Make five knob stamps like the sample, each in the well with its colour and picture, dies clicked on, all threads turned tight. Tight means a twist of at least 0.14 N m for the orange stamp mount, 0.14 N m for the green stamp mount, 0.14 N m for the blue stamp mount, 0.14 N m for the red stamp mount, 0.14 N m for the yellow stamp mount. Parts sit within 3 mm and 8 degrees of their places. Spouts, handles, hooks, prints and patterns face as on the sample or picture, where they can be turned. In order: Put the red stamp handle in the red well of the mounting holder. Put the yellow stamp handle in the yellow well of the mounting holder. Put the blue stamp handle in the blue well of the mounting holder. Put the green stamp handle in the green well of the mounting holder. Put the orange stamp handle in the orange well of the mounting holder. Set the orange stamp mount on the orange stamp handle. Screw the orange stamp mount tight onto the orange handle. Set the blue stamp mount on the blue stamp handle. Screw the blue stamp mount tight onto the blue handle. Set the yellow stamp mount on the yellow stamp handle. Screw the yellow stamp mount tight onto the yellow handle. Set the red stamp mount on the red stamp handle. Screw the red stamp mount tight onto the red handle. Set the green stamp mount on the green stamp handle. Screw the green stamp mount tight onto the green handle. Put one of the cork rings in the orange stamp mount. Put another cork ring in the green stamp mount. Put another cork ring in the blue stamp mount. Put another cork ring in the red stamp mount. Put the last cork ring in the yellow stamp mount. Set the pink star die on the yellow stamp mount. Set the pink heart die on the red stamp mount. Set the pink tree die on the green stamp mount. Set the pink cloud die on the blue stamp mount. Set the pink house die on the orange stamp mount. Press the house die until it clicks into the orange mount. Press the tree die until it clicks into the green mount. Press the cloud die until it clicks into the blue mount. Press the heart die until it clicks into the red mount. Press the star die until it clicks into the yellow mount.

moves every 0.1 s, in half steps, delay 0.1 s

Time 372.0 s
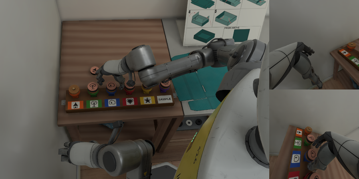C559 R493713377500600496406501535067t512509634i525592635m507592635r489543571e600678396 L475700307497594535600502504104t509510633i525388635m506387635r489387631e518707223

R500496497
R500492497
R502486499
R500478497
R497474505502502499500
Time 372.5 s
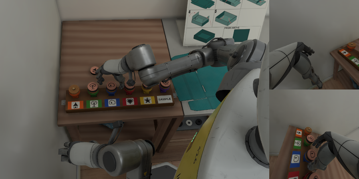C559 R493712377500600496406501535067t512509634i525592635m507592635r489543571e600678397 L475700307497594535600502504104t509510633i525388635m506387635r489387631e518707223

R485470520502506499500
R471480541502508499500
R459500561502510499500
R451516574503510500500
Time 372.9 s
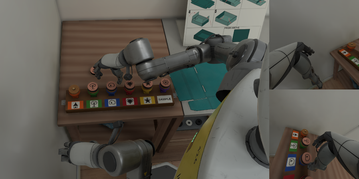C559 R489707383500600497408502539067t512509634i525592635m507592635r489543571e594675400 L475700307497594535600502504104t509510633i525388635m506387635r489387631e518707223

R450526578503510500500e467494510
R451534574503510500500e467498506
R452542571502510503500e464502500
R459552561504510502500
